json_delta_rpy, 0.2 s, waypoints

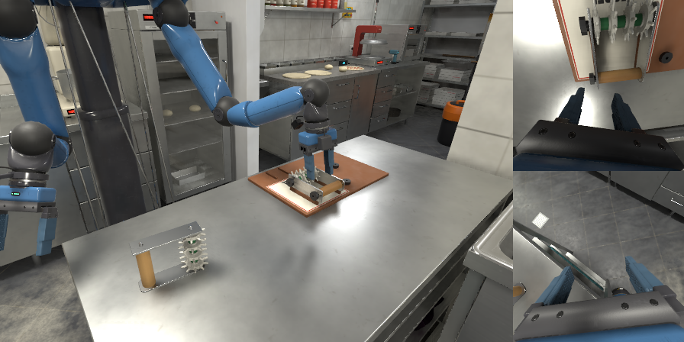R 397 -361 97, 35 -40 -85, -75 -66 0, 94. L 643 322 123, 17 3 -98, 37 92 9, 50. Base. Camera 1068 -338 509, -65 62 -45, 69 72 1

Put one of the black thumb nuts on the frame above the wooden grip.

{"right": {"position": {"x": 0.1, "y": -0.3, "z": 0.0}}, "left": {"position": {"x": 5.9, "y": 49.7, "z": -10.0}, "rotation": {"roll": -0.6, "pitch": 1.5, "yaw": 8.5}}, "base": {"forward": -0.1, "left": 0.4, "turn_left": 0.0}}
